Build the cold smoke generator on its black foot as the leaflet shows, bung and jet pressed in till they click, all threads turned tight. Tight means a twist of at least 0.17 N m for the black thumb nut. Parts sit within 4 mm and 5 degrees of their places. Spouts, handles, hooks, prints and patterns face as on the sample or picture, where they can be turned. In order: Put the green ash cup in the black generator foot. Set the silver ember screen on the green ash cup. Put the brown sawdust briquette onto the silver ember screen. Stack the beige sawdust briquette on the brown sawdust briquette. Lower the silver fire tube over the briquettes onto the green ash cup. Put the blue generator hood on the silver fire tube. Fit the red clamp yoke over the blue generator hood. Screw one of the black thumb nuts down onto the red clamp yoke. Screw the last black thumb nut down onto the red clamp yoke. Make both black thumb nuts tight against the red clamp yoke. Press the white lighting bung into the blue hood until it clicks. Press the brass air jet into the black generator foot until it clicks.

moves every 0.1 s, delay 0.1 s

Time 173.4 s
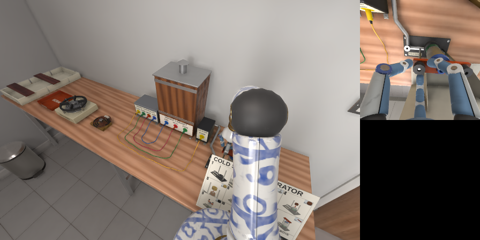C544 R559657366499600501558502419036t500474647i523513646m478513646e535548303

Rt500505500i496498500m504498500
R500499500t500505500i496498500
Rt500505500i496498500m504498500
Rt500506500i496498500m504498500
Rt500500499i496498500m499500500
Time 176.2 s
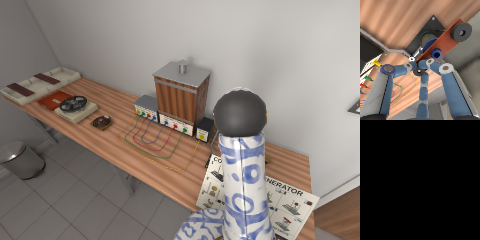C544 R559657365501600501472501404018t500484645i513498643m490519644e528549305

Rt501519490i475503487m519468479
Rt500507497i492499497m507492496
Rt500499500i500499500m500501500
Ri500500499m498500500
R498499500t500498500i500501499m497499500
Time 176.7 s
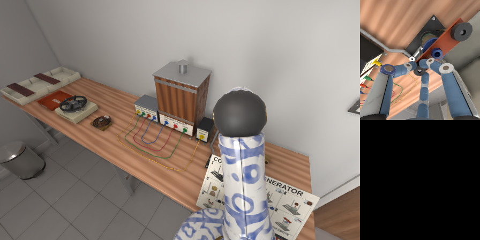C544 R559657365501600501471502404022t500482645i516498645m490521644e528549304

Rt500498500i500502499m497499500
Rt500494500i504506500m493500501
Rt500492500i507512501m491500501
Rt500494501i508514502m490495502
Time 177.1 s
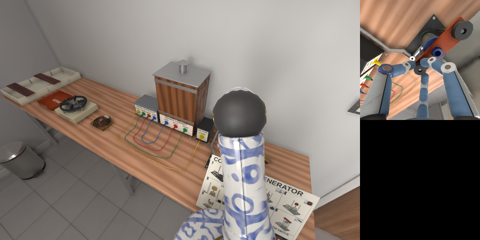C544 R559657366501600502471502404026t500480645i518500644m487521645e528549304

Ri505511502m494494501
Ri501505501m497494501
hold
Rm499498500
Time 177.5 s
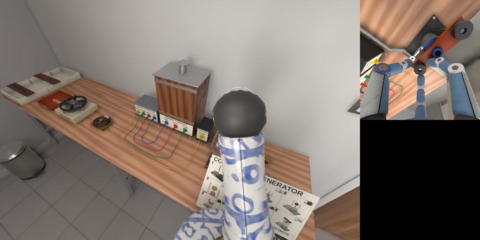C544 R559657366501600502472502404038t500473646i524514646m477515646e528549304

hold
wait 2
R500498500500495500500
R500495500500489500500
R500491500500480500500
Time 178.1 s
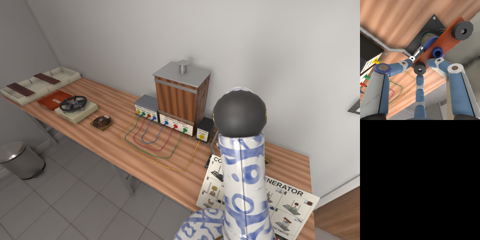C544 R559657366501600502477502403038t500473646i523513646m477513646e528549304

R501487499500470500500
R506486496500460500500
R511487494500454500500
R516490492500451500500
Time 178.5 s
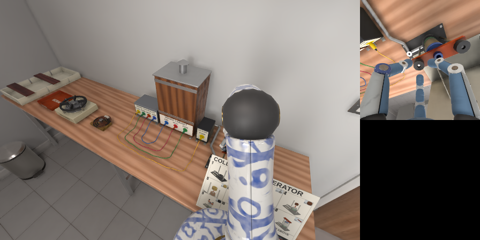C544 R560652365500600502517502401038t500473646i523513646m477513646e532546301

R518493490500450500500
R518496489500450500500
R518498489500450500500
R519500489500450500500
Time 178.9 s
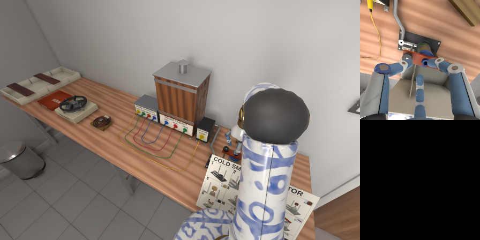C544 R567649361500600502579501438038t500473646i523514646m477513646e539544297

R519501489500450500500
R518502490500450500500
R517504490500449500500
R516508491500450500500
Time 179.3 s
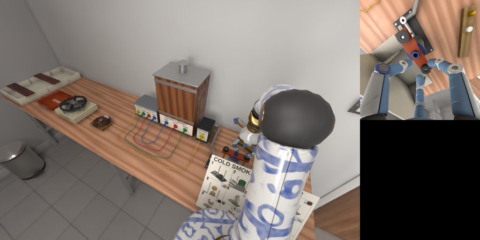C544 R575649356499600501600501509038t500473646i523514646m477513646e545543294

R514512492500451500500
R509514495500457500500
R503513498500464500500
R500510500500475500500
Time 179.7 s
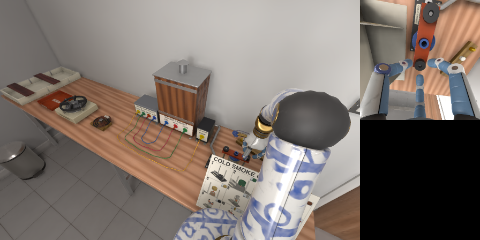C544 R581654353499600500570501571038t500473646i523514646m477513646e551544295

R499506500500485500500t500502500i499499500m502499500
R500503500500493500500t500504500i497498500m504498500
hold
R500500500t500504500i497498500m504498500
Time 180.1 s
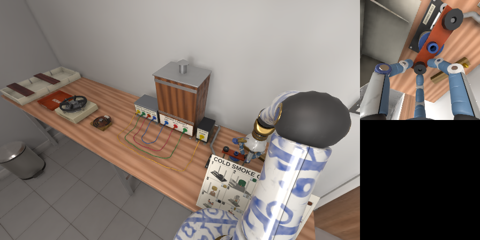C544 R581657353499600500548501588033t500476646i522513646m479512646e553545296

Rt500504500i497498500m504498500
Rt500504500i497498500m504498500
Rt500504500i496498500m500501500
Rt500499500m499500499
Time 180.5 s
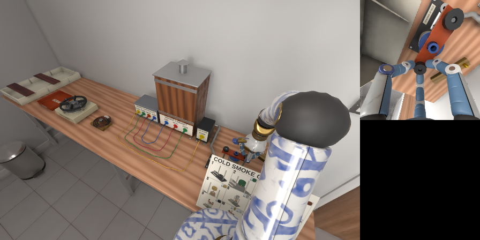C544 R581657353499600500549501587026t500480646i519510646m482511647e553544296

Ri499500500
Rt500504498i496498498m507496497
Rt500508497i492495496m511493496
Rt500506498i495497497m508496497
Rt500506498i493496497m508495497
Rt500507497i492496496m509494496
Ri491495496m510494496
hold
Rt500507497
R500499500500503500500i491495496m510493495
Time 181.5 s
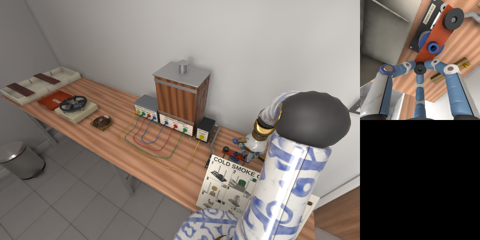C544 R581657353499600500549501587023t500481646i517509646m483510646e553544296

R500499500500521500500
R500500500500540500500
R500500500500548500500i491497496m509493496
R500499500500550500500
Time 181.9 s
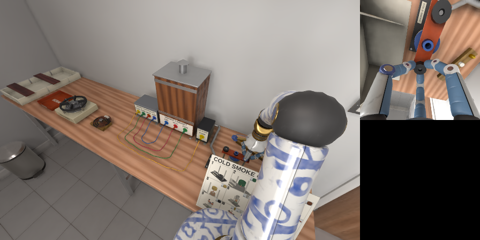C544 R581657353499600500572501569023t500481646i517509646m483511646e551545296

R500499500499550500500
R500500500499550500500
R500500500500551500500i490498496
R500499499500551499500
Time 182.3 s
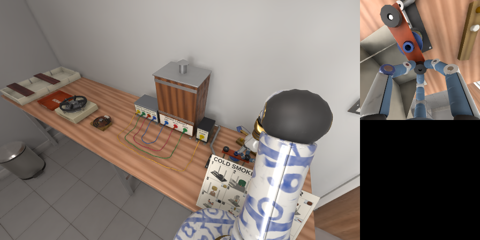C544 R581657353499600500600501502023t500481646i518508646m483511646e548545298

R500500499500550499500
R500500500500550500500
R500499500500550500500i488499496m508491495
R500499500499547500500t500506498i491498497m507493496
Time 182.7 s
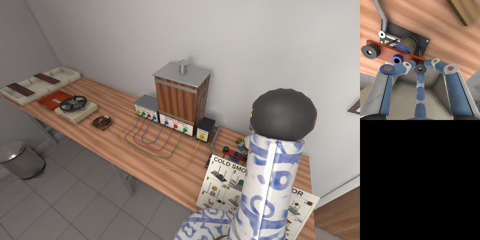C544 R581657353500600501574501433023t500481646i518508646m484511646e543546300

R500500499500530500500t500502499i497500499m502497499
R501500499500511500500t500499500i500501500m499500500
Rt500498500i501502500m499501500
Rt500498500i501501500m498501500
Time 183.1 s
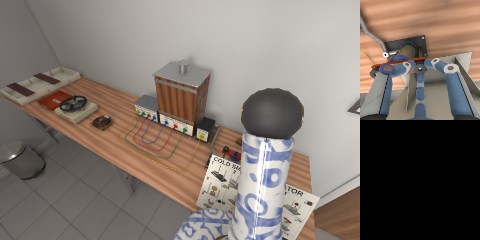C544 R581657353500600501537501407025t500480646i519508646m484511646e540546301

Rt500498500i502501500m497502500
Rt500497500i503502500m497502500
Rm497502500
Rt500501500i498501500m500498500
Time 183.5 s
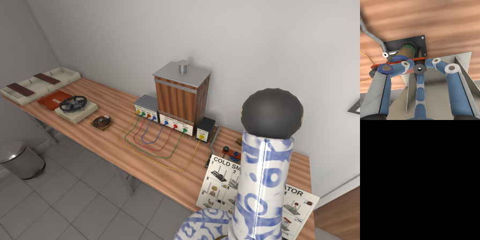C544 R581657353500600501537501407031t500477646i521510646m481513646e540546301

Rt500505500i495500500m503496500
R499499500
Rt500505500i496498500m504497500
Rt500499500i499499500m504498500
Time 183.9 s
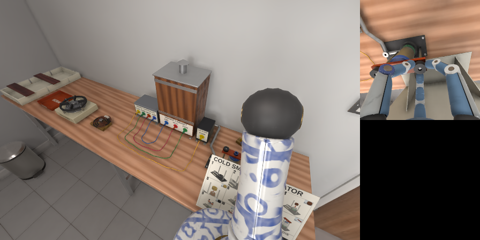C544 R581657353500600501537501407025t500480647i518510647m483510647e540546301

Rt500501500m501500500
Rt500510496i489494495m511494495
Rt500520490i477487486m522487486
R501500500500501500500t500521489i475486484m523486484
R501500500500506500500i477486485
R500499500500513499500t500519490m522487485
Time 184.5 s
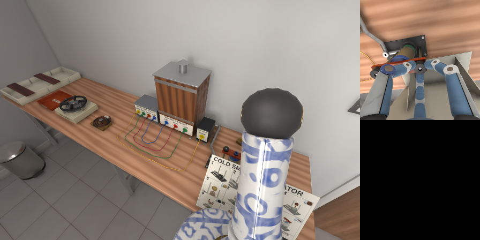C544 R581657353500600501536501407021t500482646i516510646m485509646e540546301

R500499500500518499500
R501499500500520500500t500520489i475487484m523485484
R501499500500521500500t500522488i471487481m524483482
R501499500500522500500t500525486i468485478m527481479
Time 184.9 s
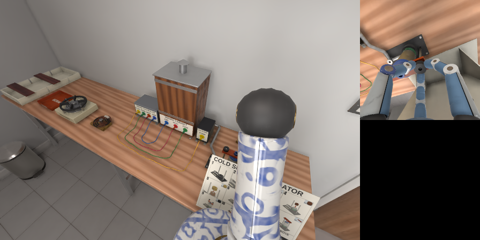C544 R581657353500600501510501400021t500482646i518508646m486510646e538547302

R501499500500522500500t500526484i467485476m528480477
R501499500500522500500
R501499500500522500500m528479477
R501499499500522500500
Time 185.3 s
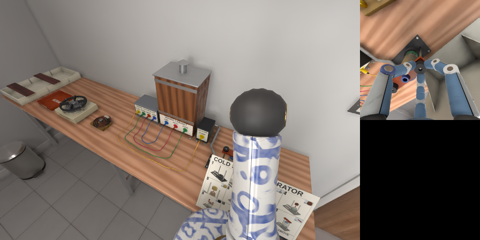C544 R581657353501600501478501403020t500482646i517508646m486510646e536548303

R501499499499521500500
R501499499499519500500
R501499499500512500500
hold
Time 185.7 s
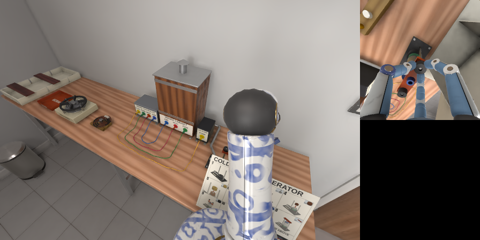C544 R581657353501600500451501413020t500482646i517508646m486510646e533549305

hold
Rt500522488i471487481m525482481
Rt500509496i487494494m511491494
Rt500499500i500500501m500500501
Rt500499500i501500500m499500500
Rt500499500i501501500m499501500
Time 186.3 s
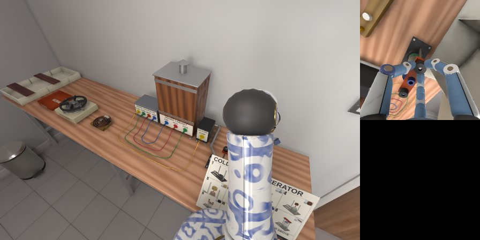C544 R581657353501600501450501414023t500480646i518509647m485511647e533549305

Rt500499499i502501499m499501499
Rt500496499i504503499m497502499
Rt500494500i504503500m494502499
Ri503503501m494502500
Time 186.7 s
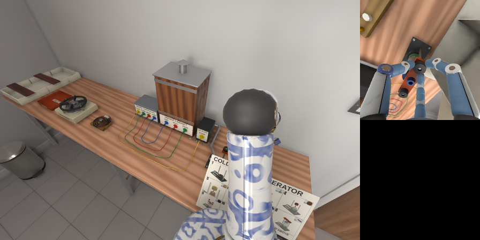C544 R581657353501600500450501414029t500478645i521510646m482513646e533549305

Rm496501501
Rm498500501
hold
Ri500501500
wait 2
R500500500500483500500i498499499m502499499
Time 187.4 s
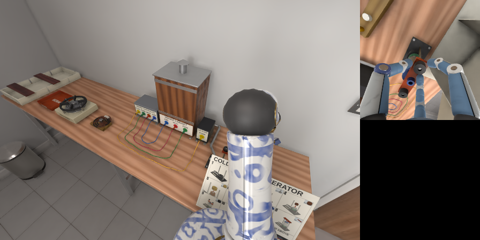C544 R581657353501600500450501414037t500474646i523513647m477514647e533549305

R500500500500466500500t500504499i494496498m506496498
R500499500500460500500t500501500i498498499m502499499
R500499500500460500500t500504499i495497498m505497498
R500500500500460500500t500499501i503502501m497502501
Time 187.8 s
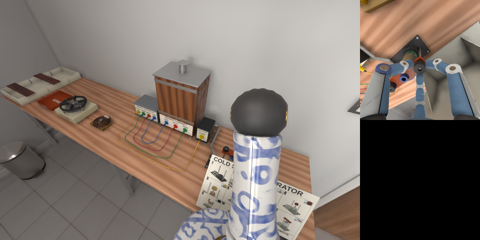C544 R581657353501600500502500400030t500476646i519511645m480511645e537547303

R500500500501462500500
R500500500501476500500t500498501
hold
hold
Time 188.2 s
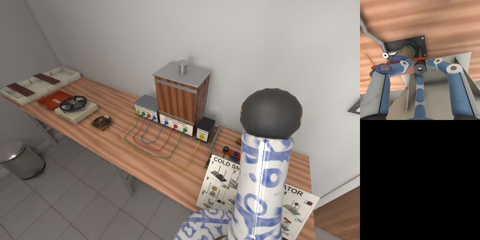C544 R581657353501600501538501407035t500475647i522513646m478513646e540546301

Rt500503500i498499500m502499500
Rt500505500i496498500m504498500
Rt500505500
R500499500t500505500i496498500m504498500
Rt500505500i496498500m504498500
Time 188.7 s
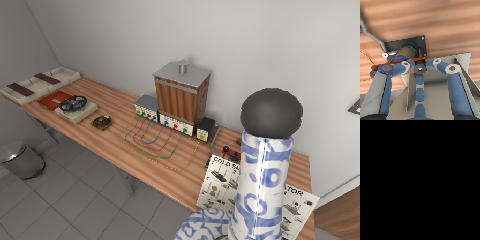C544 R581657353500600501537501407029t500479647i519511646m480512646e540546301

Rt500500499i496497500m504498500
Rt500502499i499499499m500499500
Rt500512495i487492493m512492494
Rt500522489i475486483m524486484
Rt500528483i468481475m532482475
R500499499500501500500t500527484i468482476m531482476
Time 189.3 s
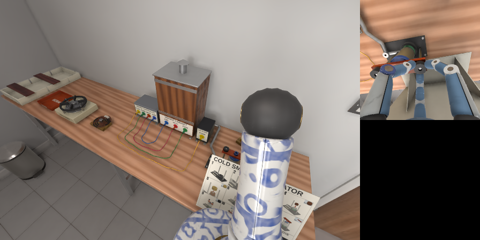C544 R581657353500600501537501407022t500482646i517510646m483510646e540546301

R500499499500507500500m530482477
R501499499500514500500
R501499499499518500500
R500499499499521500500
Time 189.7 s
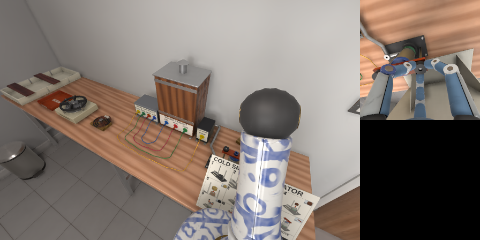C544 R581657353501600501527501404021t500482646i517507646m484510645e539546301

R500499499500522500500i466487477
R500499499500522500500i466489477m528479478
R501499499500522500500i465490477m526477478
R501499499500522500500
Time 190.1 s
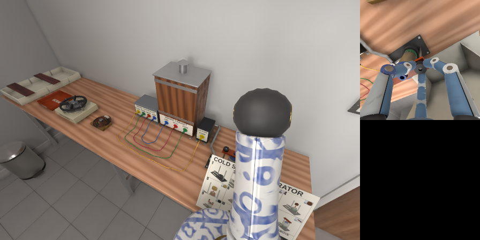C544 R581657353500600501493501400021t500483646i519505645m488513645e536548303

R501499499500523500500i464491477m524475478
R501499499499523500500
R500499499499520500500i464492477m523474478
R500499499500517500500
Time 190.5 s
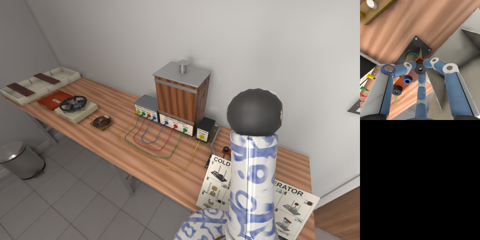C544 R581657353501600501465501406021t500483646i518505645m487513645e534549304

R500499499500511500500
Ri463493477m523473478
hold
hold
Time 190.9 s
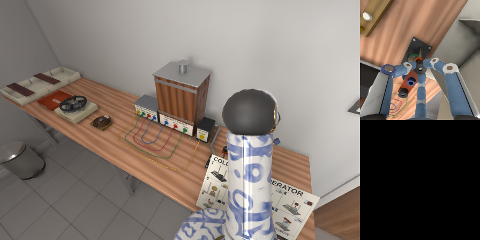C544 R581657353501600500450501413021t500483646i518506645m487513645e533549305

R500499499t500514493i480494490m515487490
Rt500501500i501499500m501500500
Rt500499500m500501500
Rt500499500i502500500m499501500
Rt500499499m499501499
Rt500498499i502501499m498501499
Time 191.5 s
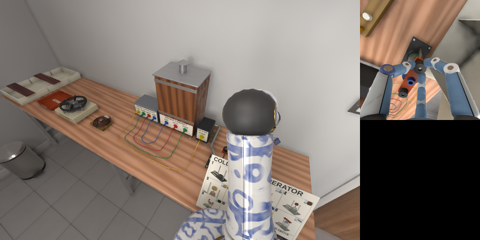C544 R581657353501600500450501413026t500480647i520506646m485514646e533549305

Rt500494499i504505500m494501500
Rt500493500m493500501
Rt500495501i502505501m494499501
hold
